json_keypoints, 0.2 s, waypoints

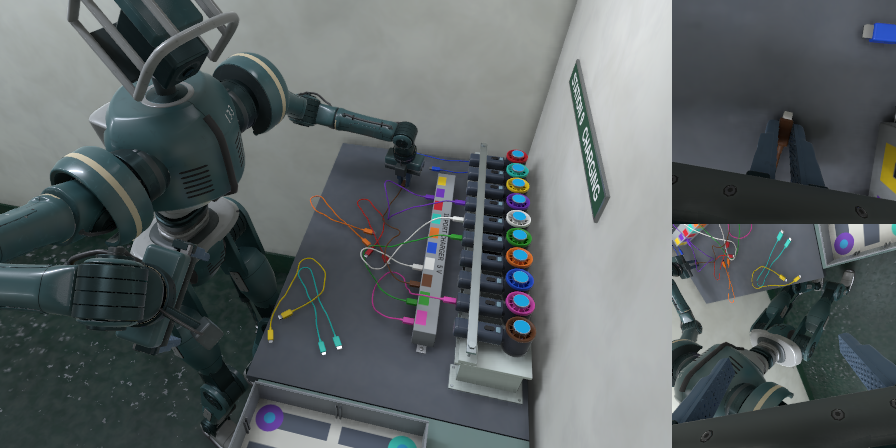R 355 -313 469, -28 52 -81, 14 -81 -57, 110. L 294 595 14, -3 23 -97, 99 13 0, 12. Base. Camera 753 -563 1012, -38 61 -69, 85 52 -1
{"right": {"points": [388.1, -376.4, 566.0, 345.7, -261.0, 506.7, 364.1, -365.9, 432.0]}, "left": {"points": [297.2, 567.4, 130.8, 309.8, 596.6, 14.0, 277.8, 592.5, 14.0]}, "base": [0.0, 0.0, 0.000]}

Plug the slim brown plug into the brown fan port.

{"right": {"points": [388.8, -376.0, 566.0, 346.4, -260.6, 506.7, 364.6, -365.5, 432.1]}, "left": {"points": [293.1, 558.2, 141.9, 301.3, 586.2, 25.1, 281.3, 583.8, 24.9]}, "base": [-0.1, 0.0, 0.000]}
